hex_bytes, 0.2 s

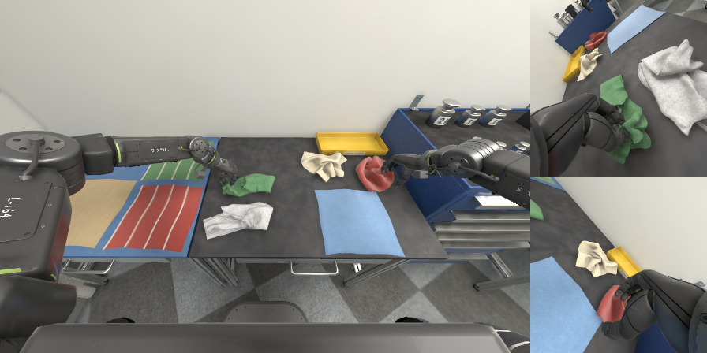R 407 443 366, 0 100 0, -18 0 98, 44, tips 13 11 104, 18 67 105, 3 68 105, -11 68 102, -23 70 92. L -143 540 418, -14 99 -4, -95 -14 -27, 2, tips 14 -32 103, 20 -47 105, 5 -47 104, -9 -36 47, -18 -35 43. Base. Head 0 50. Camera 1396, 0 77 64, 100 0 0

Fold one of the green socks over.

8008008008008008007268008008008008008008008008008008008008008008007E875B75A73B7DB86DFFF8007F27F7800800800800800800800800800800800800800800800800800
